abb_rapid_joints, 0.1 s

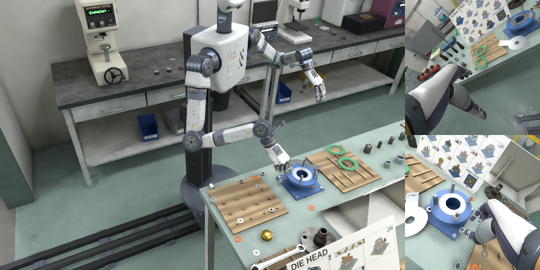R joints 9 24 -16 115 9 -80 48, 527 -222 899, 8 19 -98, 94 -34 1, 14, tips 15 26 124, 15 68 125, 6 43 74, -10 40 66, -22 39 59. L joints 10 49 -6 132 50 -85 17, 448 263 1017, 0 0 -100, -94 34 0, 96, tips 15 12 123, 21 -106 124, 4 -106 125, -13 -107 122, -28 -104 102. Torso joints 776. Base. Camera 853 -1280 1906, -47 64 -61, 81 59 -1
T_ROB_R: MoveAbsJ [8.5,24.3,-15.9,114.9,8.9,-79.7,47.6], vmax, fine, tool0;
T_ROB_R: g_MoveTo 14.5;
T_ROB_R: Set_thumb [14.7,26.2,124.0];
T_ROB_R: Set_index [15.1,67.8,125.4];
T_ROB_R: Set_middle [5.9,43.5,74.1];
T_ROB_R: Set_ring [-9.5,40.2,65.8];
T_ROB_R: Set_little [-21.7,39.4,59.4];
T_ROB_L: MoveAbsJ [9.9,49.4,-5.9,132.1,49.5,-84.7,17.4], vmax, fine, tool0;
T_ROB_L: g_MoveTo 96.0;
T_ROB_L: Set_thumb [15.1,12.0,123.1];
T_ROB_L: Set_index [21.1,-105.7,124.2];
T_ROB_L: Set_middle [4.0,-106.2,125.3];
T_ROB_L: Set_ring [-12.5,-106.9,121.5];
T_ROB_L: Set_little [-28.1,-104.4,102.2];
Set_torso [776.0];
Set_base [0.0,0.0,0.0];

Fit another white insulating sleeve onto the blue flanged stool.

T_ROB_R: MoveAbsJ [6.5,21.6,-14.7,114.6,3.8,-80.2,53.2], vmax, fine, tool0;
T_ROB_R: g_MoveTo 14.6;
T_ROB_R: Set_thumb [14.8,26.9,124.5];
T_ROB_R: Set_index [15.0,66.8,125.3];
T_ROB_R: Set_middle [5.7,43.7,74.3];
T_ROB_R: Set_ring [-9.6,40.4,65.1];
T_ROB_R: Set_little [-21.5,39.3,59.1];
Set_base [0.1,0.2,0.0];
